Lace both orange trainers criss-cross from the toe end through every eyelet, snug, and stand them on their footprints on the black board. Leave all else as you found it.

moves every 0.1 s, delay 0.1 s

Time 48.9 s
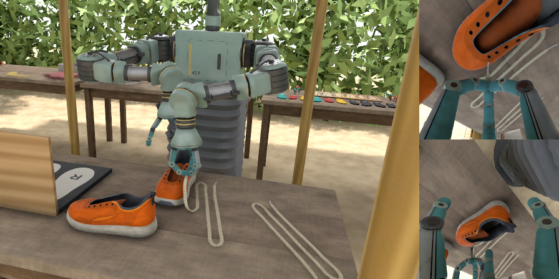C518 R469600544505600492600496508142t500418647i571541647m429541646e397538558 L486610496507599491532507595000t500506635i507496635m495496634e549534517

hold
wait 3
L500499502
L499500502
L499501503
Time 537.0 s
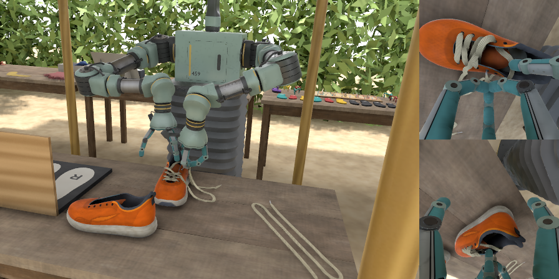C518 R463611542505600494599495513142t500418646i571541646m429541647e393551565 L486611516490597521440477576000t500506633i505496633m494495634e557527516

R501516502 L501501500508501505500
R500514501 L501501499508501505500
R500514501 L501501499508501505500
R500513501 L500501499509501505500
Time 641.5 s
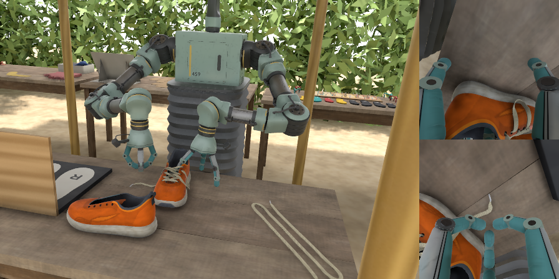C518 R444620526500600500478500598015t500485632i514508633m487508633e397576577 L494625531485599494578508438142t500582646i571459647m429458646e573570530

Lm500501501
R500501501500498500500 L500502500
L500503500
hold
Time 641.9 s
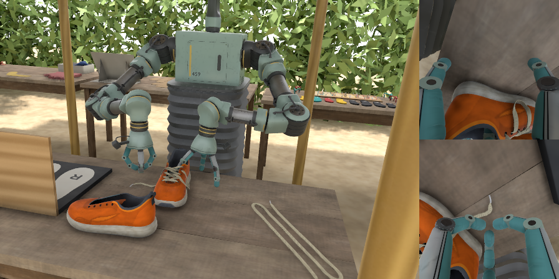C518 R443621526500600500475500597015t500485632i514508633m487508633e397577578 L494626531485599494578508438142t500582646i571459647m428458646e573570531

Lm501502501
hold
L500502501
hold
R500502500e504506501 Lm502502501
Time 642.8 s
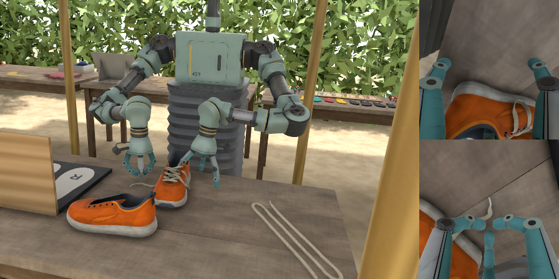C518 R443628527500600500477500597015t500485632i514508633m487508633e400581580 L494626531484598494578509438142t500582646i571459647m429459646e573571531

R500512501 Lm502503501
R500508500
R500505501500500500500
hold
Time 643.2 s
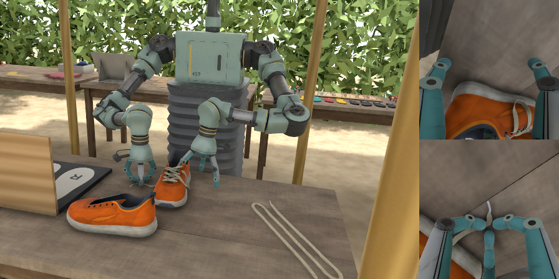C518 R443634527500600500478500598015t500485632i514508633m487508633e402586582 L494626531484598494578509438142t500582646i571459647m429459646e573571531

Lm502503502
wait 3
R500499500
hold
R501499499 Lm503503502
R501498500
hold
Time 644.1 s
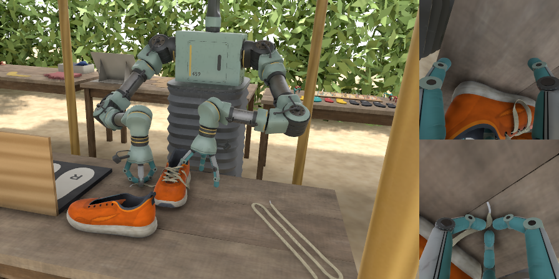C518 R443634527500600500478500598015t500485632i514508633m487508633e403586583 L494626531484598494578509438142t500582646i571459647m429459647e573571531

hold
hold
Rt500504500i496498500m503498500
Rt500505500i495497500m504497500
Rm504497500 Lm503502501
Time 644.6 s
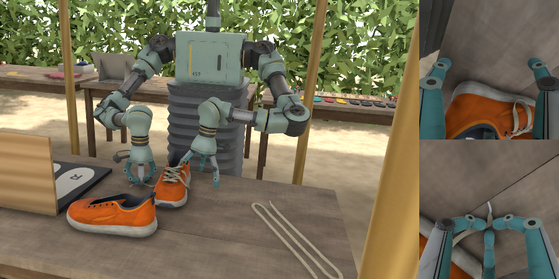C518 R444634527500600500478500598013t500486632i513507633m488507633e403586583 L494626531484598494578509438142t500582646i571459647m429459647e573571531

Rt500504500i495497500m504497500
Rt500504500i495497500m504498500
Rt500504500i495497499m505498500
R500500501t500505500i495497499m505497500
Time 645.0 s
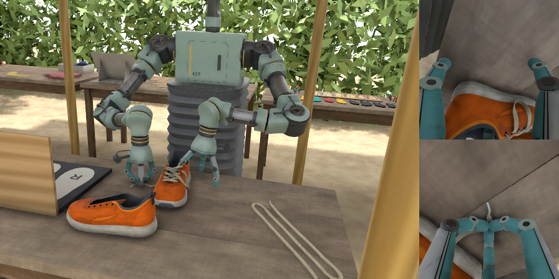C518 R444634527500600500478500598001t500491633i507504633m492504633e403586583 L494626531484598494578509438142t500582646i571459647m429459646e573571531

Rt500505500i494497499m505497499
R500501501t500501499m506496498 Lm503503502
Rt500503497i496497496m504497496
R500502501t500506496i492496494m508496494
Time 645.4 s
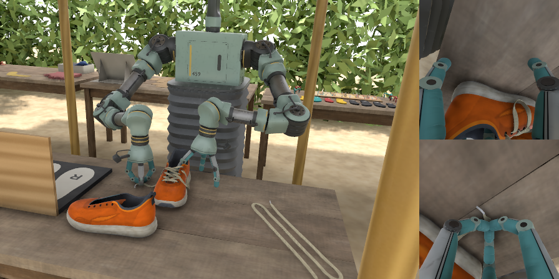C518 R444634527500600500478500598000t500493634i506504635m494504635e402586582 L494626531484598494578509438142t500582646i571459647m429459646e573571531

R500501500t500508495i491495493m509495493
R500500501t500507496
R500500501
hold
hold
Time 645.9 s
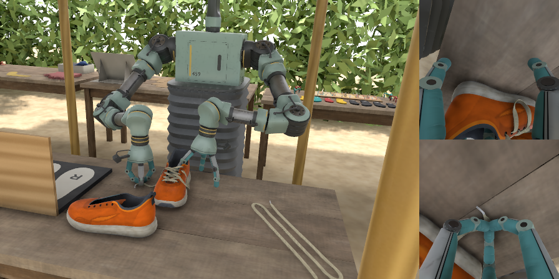C518 R444634526500600500478500598000t500493634i506504635m494504635e402586582 L494626531484598494578509438142t500582646i571459647m429459646e573571531

R500487500500516500500
R500474498500532500500
R501457492500545500500
R501447486500548500500
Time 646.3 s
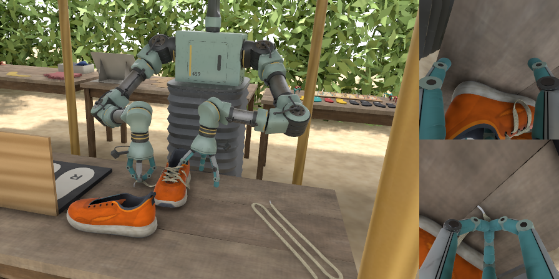C518 R444629526500600500499500600000t500493634i506504635m494504635e401584581 L494626531484598494578509438142t500582646i571459647m429459647e573571531

R502440480500549500500
R502436477500549500500e493444465
R502434476500549500500e496441467
R502434476500549499500 Lm504503502
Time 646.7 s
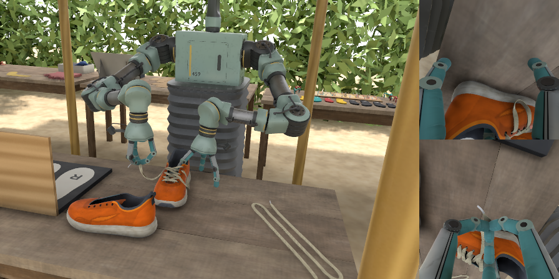C518 R444610519500600499553501585000t500493634i506504635m494504635e397567570 L494626531484598494578509438142t500582646i571459647m429459647e573571531

R499434478500549499500
R495435480500549499500
R486436485500549500500
R478436490500549500500
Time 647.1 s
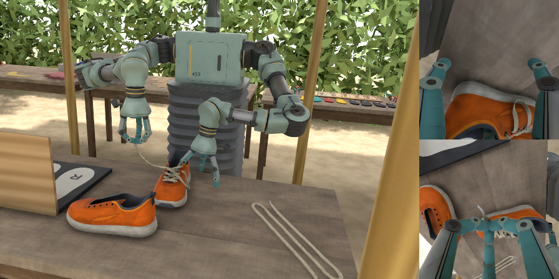C518 R443588512500600499590500543000t500493634i506504635m494504635e395545562 L494626531484598494578509438142t500582646i571459647m429459647e573571531

R471437494501549500500e487441504 Le496500499
R468437496500549500500
R467438496500549500500
R470441496500546500500
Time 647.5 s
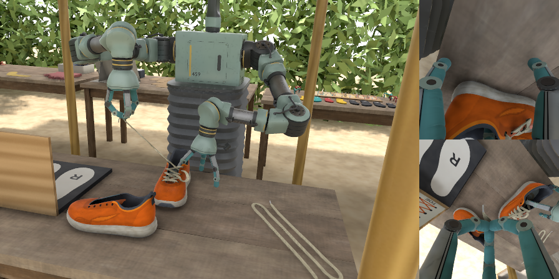C518 R434567509500600500599500487000t500493634i506504635m494504635e391524562 L494626531484598493578509438142t500582646i571459647m429459647e573571531

R479458498500533500500
R489477499
hold
hold
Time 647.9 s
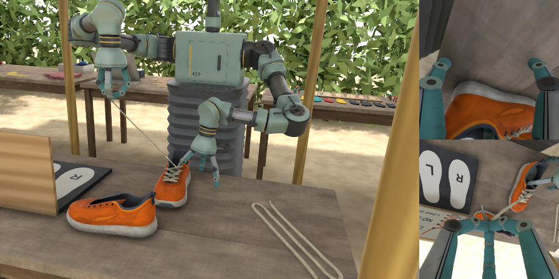C518 R427554508500600500588500453000t500493634i506504635m494504635e389509566 L494626531484598493578509438142t500582646i571459647m429459647e573571531

R501499501500500500500
R501499501 Lm503503502
hold
R500499501
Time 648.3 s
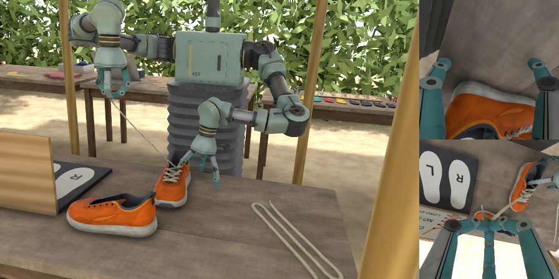C518 R427554508500600500588500452000t500493634i506504635m494504635e389509566 L494626531484598494578509438142t500582646i571459647m429459647e573571531

R498497501
R497496501
R497495500
R497495500
R497494500
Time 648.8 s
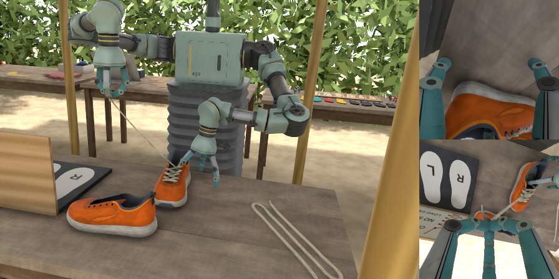C518 R426553508500600500588500452000t500493634i506504635m494504635e388508566 L494626531484598494578509438142t500582646i571459647m429459647e573571531

R497494501
R497494501
R497495501
R496495500
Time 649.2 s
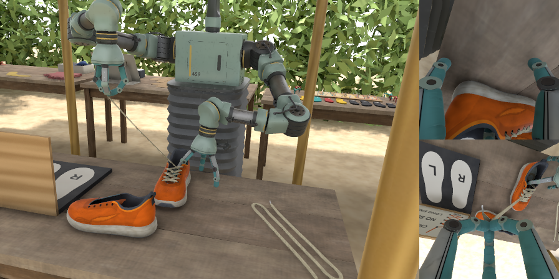C518 R425552508500600500588500452000t500493634i506504635m494504635e388507567 L494626531484598494578509438142t500582646i571459647m429459647e573571531

R496495500 Lm504503501
R496494500
R497494500
R497494500
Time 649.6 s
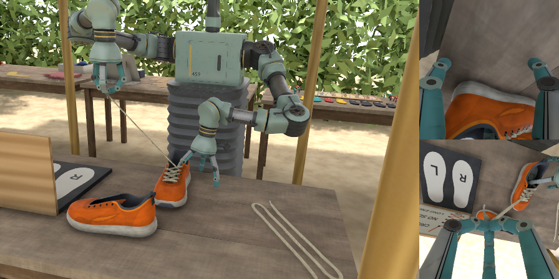C518 R424550508500600500588500452000t500493634i506504635m494504635e388507567 L494626531484598494578509438142t500582646i571459647m429459646e573571531

R497494501
R497494501
R500499501 L500499501500500500500
R501500501 Lm504503503
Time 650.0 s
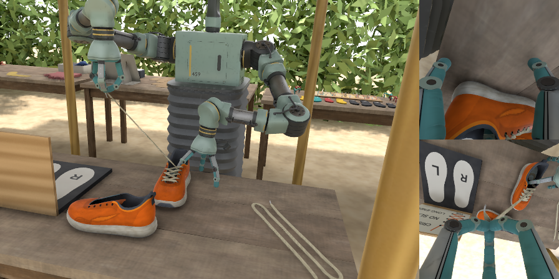C518 R423549508500600500588500452000t500493634i506504635m494504635e388506567 L494626531484599494578509438142t500582646i571459647m428459646e573571531

hold
L501499501m504503503
hold
Lm504502502
hold
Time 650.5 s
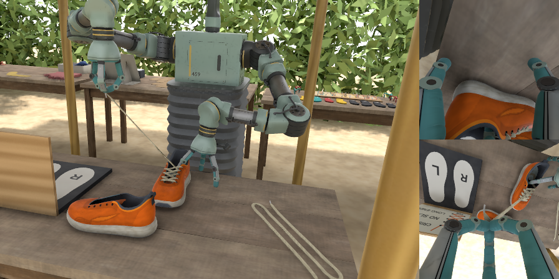C518 R423549508500600500588500452000t500493634i506504635m494504635e388506567 L494626531483598493578509438142t500582646i571459647m429460647e573571531

hold
R501519503500512499500 L501493501m504502501
R501540505500524498500 L501486501
R501557506501534498500 L501479501m503501501
R501561506501536498500 L501476501
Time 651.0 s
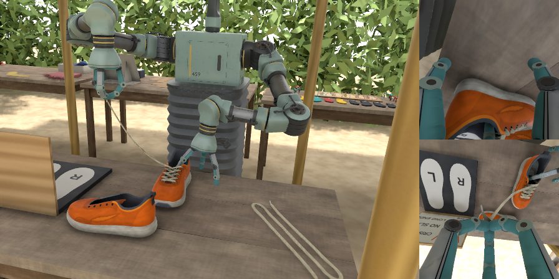C518 R423557508501600500579499439000t500493634i506504635m494504635e387509568 L494623531483598493578509438142t500582646i571459647m430460647e573570530

R503560507501536498500 L501468501m502501500
R506559508501536497500 L501459501m502500500
R512556509501536497500 L500452501m501500500
R518554509502536497500 L500453505500499499500m498499499
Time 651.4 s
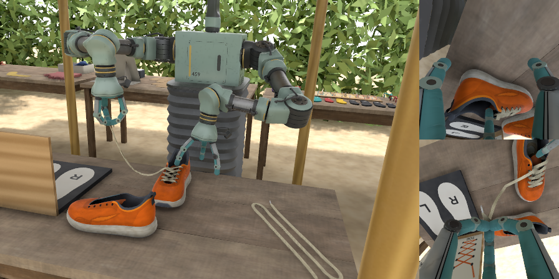C518 R424578510504600501547499412000t500493634i506504635m494504635e383519569 L494612531484598494578509438142t500582646i571459647m432461648e573562526

R527549510502536498500e507527493 L498465524501494498500m497498499e484468486
R535544512502536498500 L496479546503488496500e471474487
R543537514502537498500 L495490563504484494500e457478488
R548531515503537497500 L496494565504483493500e450477489
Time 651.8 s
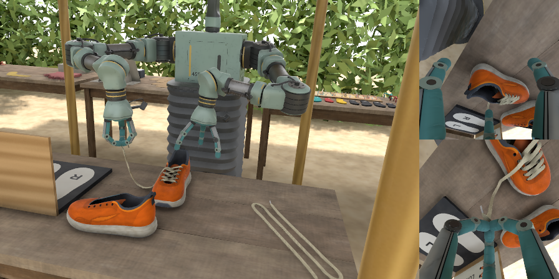C518 R433595513507600501507500400000t500493634i506504635m494504635e384528568 L493602540487599494583507445142t500582646i571459647m430459647e568550521

R553524516503537497500 L498496547503488495500
R552518515503534497500 L499498525
R539510512503524499500 L501499508501498499500
R522504506502513499500
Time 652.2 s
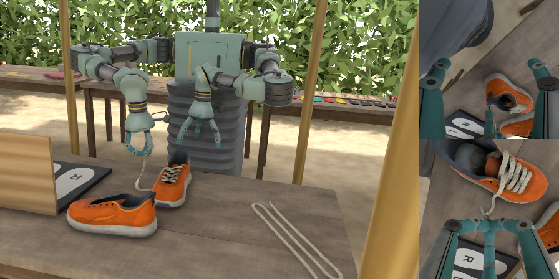C518 R450604518510599501466504406000t500493634i506504635m494504635e391531562 L492601555493600495590504456142t500582646i571459647m429459647e554543518

hold
hold
hold
hold
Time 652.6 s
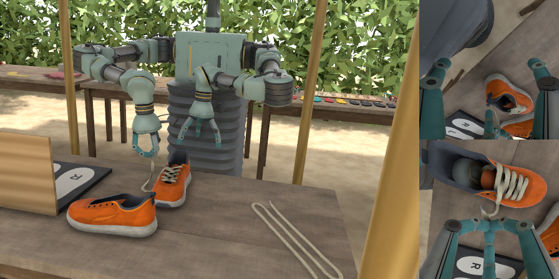C518 R454604518511599501459506409000t500493634i506504635m494504635e393531560 L493601555494600496590504456142t500582646i571459647m429459647e554543518

hold
L501499500
hold
L501499500
